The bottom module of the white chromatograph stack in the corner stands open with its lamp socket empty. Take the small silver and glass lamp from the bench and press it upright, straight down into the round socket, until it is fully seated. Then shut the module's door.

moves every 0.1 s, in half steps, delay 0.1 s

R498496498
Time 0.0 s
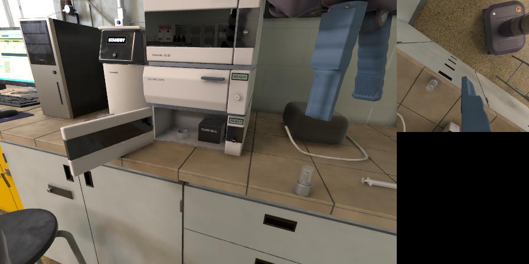C520 R549518320500600500411500455116e521399286

R498498498
Re495496515
Re491492524
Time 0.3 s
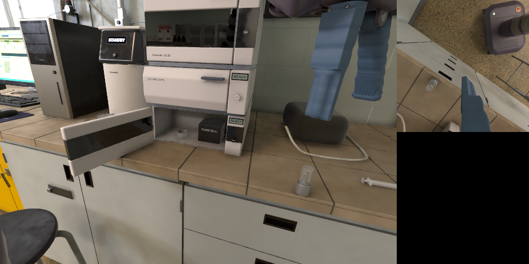C520 R549518320500600500411500455116e521399286

Re489492525
Re490494520
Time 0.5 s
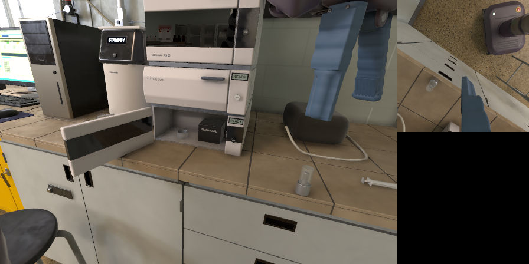C520 R549518320500600500411500455116e520398289

Re490496518
Re488498521
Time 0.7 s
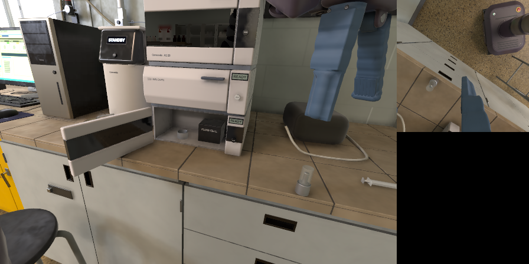C520 R549518320500600500411500455116e519397291

R499498496e488500521
Re488500519
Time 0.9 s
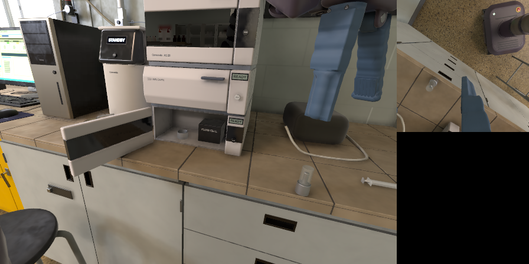C520 R549518320500600500411500455116e517397294

Re488500519
Re488502519
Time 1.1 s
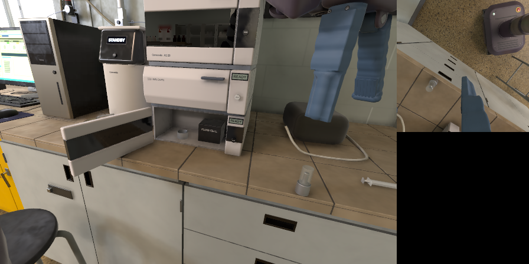C520 R549518320500600500411500455116e516397296

Re488504519
Re485506517
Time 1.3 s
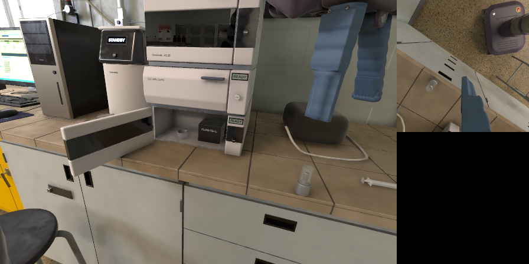C520 R549518320500600500411500455116e514397298

Re485506517
Re487508517
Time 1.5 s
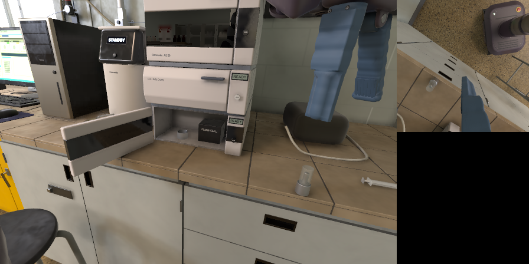C520 R549518320500600500411500455116e512398300

Re487510517
R499498496e485512515
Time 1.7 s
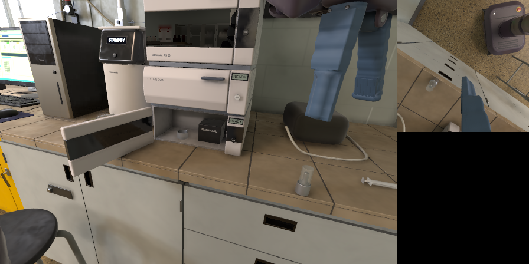C520 R549518320500600500411500455116e511398301

Re485512515
Re485514515
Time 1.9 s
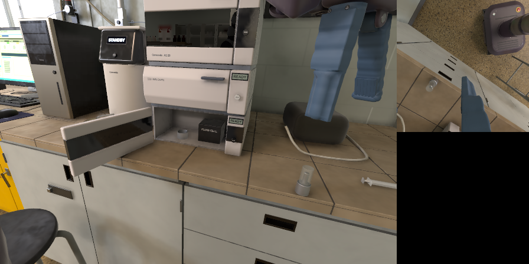C520 R549518320500600500411500455116e509399303

Re485518515
R500498498500500498460
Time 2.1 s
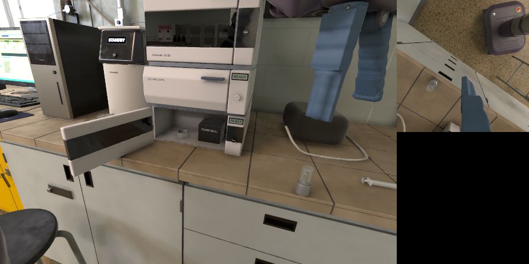C520 R549518320500600500411500455116e507401305

R502504500498494492460
R505514503495486485460
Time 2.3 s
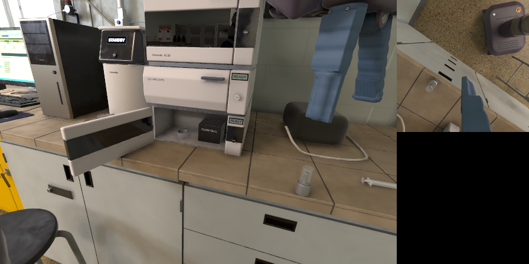C520 R549518320501600500411500455114e505402306

R507530505488476472467
R512540510483466459500
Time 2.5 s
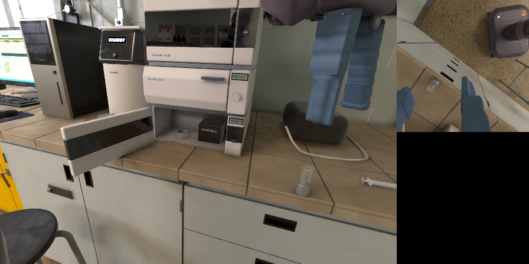C520 R550520320506600498413504450079e502403308

R515544515482460451500
R519546514479458447500
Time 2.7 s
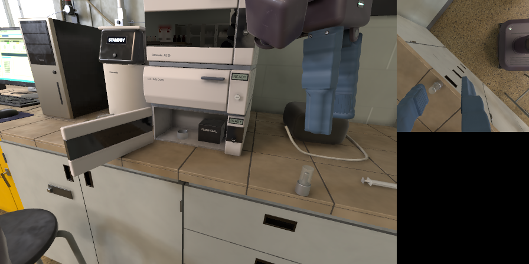C520 R551525321520598494421512440066e494408314

R517544515479458449500
R518542517481458449500
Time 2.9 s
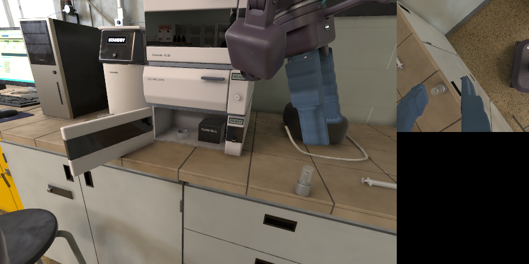C520 R553531323538592491434521427066e483416321

R515542515481458447500
R514540518481458449500
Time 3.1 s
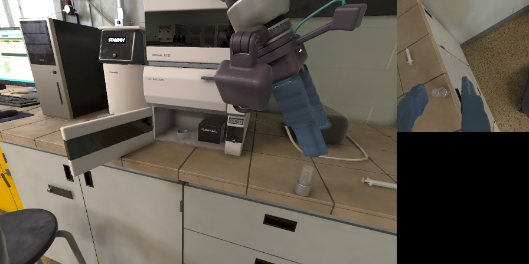C520 R555536325556583493451525417066e472427327

R509534523485464458500e395652507
R505526515489472468500e444606507
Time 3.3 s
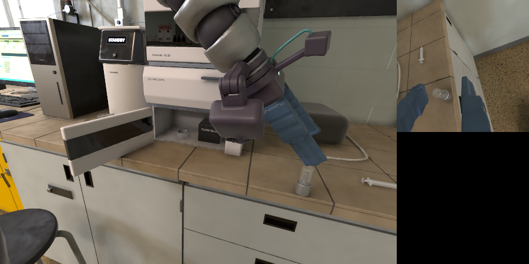C520 R557541327571571497469527409066e459444331

R506518509490478471500e474574512
R507518507488480474500e491566514
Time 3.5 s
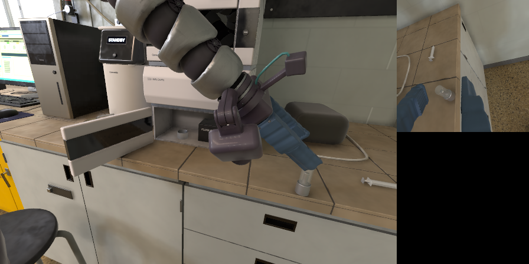C520 R557545329579562502483526405066e453456331

R506526511488474470500e504576520
R507532513486468464500e514594520
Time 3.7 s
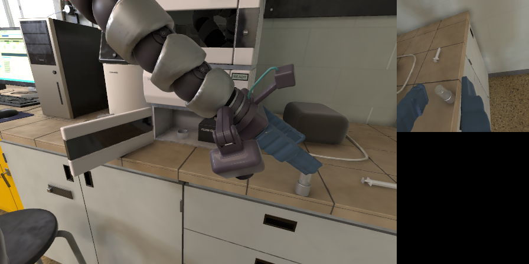C520 R558546330583556505490524403066e451462332

R505536515486466462500e518614509
R503536516486466462500e524622495
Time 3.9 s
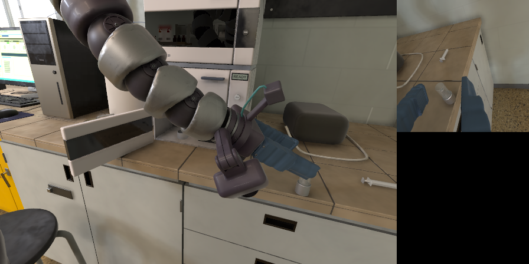C520 R560550332589543513506518402066e453472335

R501536516486466462500
R500530510490472469500
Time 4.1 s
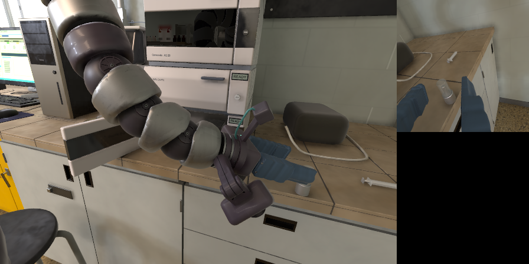C520 R561554333592531521519510402066e456484335

R501520506494482479500
R499510504498488488500
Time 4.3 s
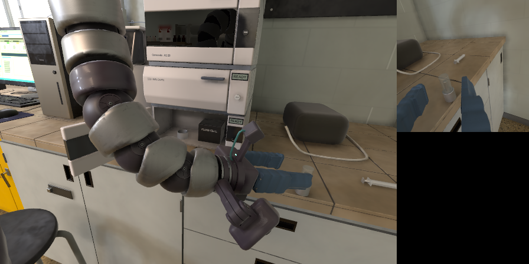C520 R561558335593521529529503404066e460494334

hold
hold
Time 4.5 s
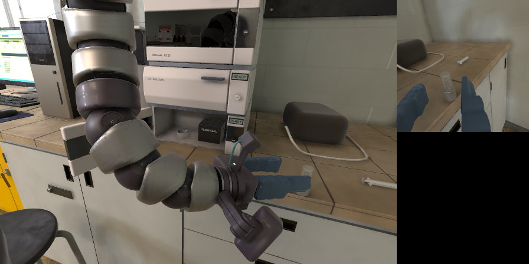C520 R561559336593517533533500406066e463498333

hold
hold
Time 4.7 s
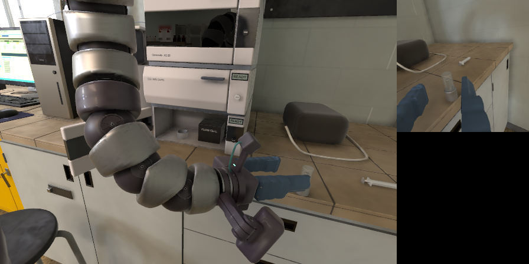C520 R561559336593517534534500406066e463498332

hold
R499496494
hold
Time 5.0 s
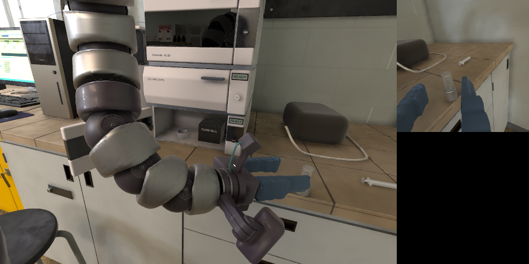C520 R561559336593517534534500406066e463499332

hold
hold
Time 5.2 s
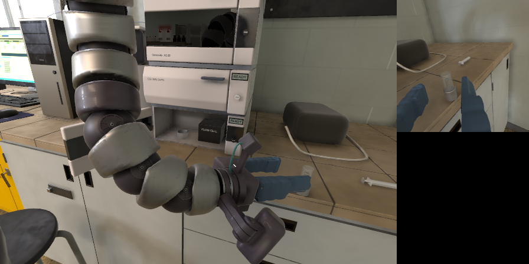C520 R561559335592517534535500406066e463499332

R507500505
R515504513
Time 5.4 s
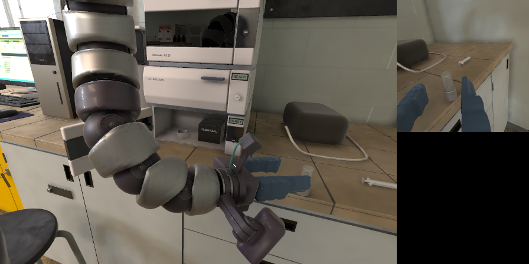C520 R561559335593517534534500406066e463499332

R529508523500502502500
R539510531500500502480
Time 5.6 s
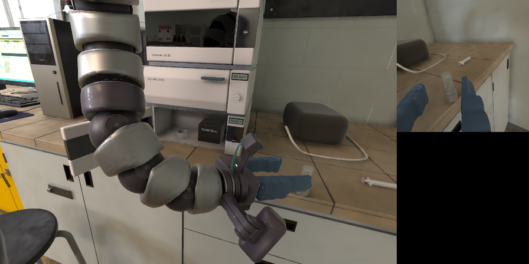C520 R563560337593517534534500406066e466498333

R539510533
R532508528
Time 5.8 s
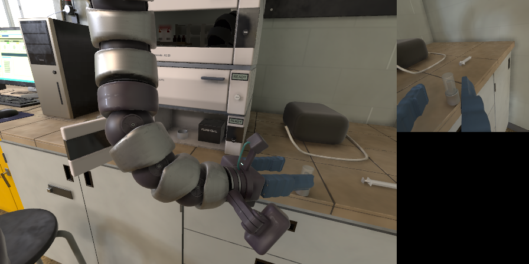C520 R566561340593517533533500406066e473496334

R527502521500498500500
R524500516
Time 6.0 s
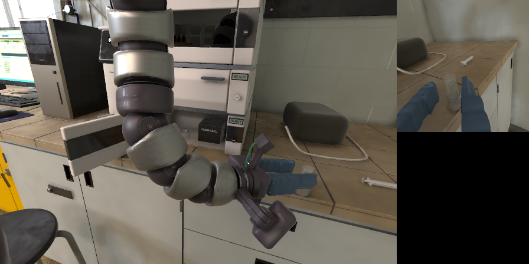C520 R571563344593517533533500406046e480496334

R521498512
R516498509500498502460
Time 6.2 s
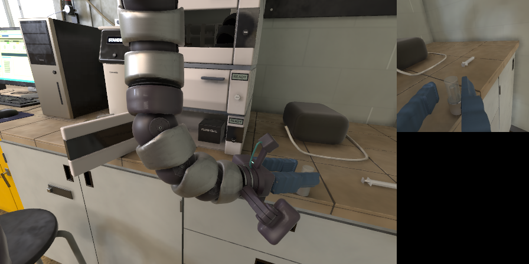C520 R573563345593517532533500406046e484496334

R507498507500498502460
R500496502500500500460
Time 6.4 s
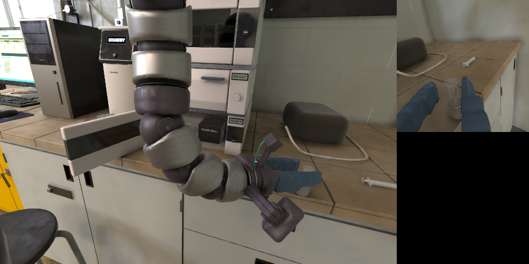C520 R576563347593518533533500406046e486495334

R498496498500500500465
hold
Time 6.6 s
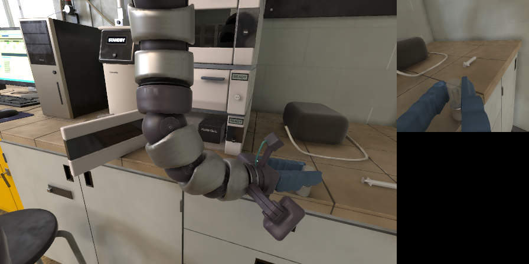C520 R576563348593518533533500406025e487495334

hold
hold
